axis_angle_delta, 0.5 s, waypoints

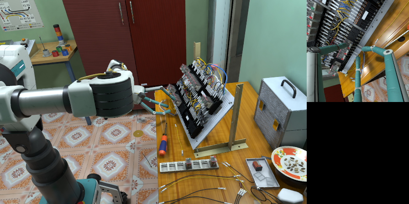R 587 149 77, 80 12 -58, -58 -9 -81, 44, tips 0 -45 199, 18 10 200, -18 10 200. Base. Camera 563 -655 672, -4 82 -57, 99 -2 -11

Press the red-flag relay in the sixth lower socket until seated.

position: 1.0 0.0 -1.1; rotation: -0.27 0.96 0.03 1.8; gripper: 2.8; thumb: 0.0 1.2 0.3; index: 0.0 0.0 0.0; middle: 0.0 0.0 0.0
base: 0.0 0.0 0.0
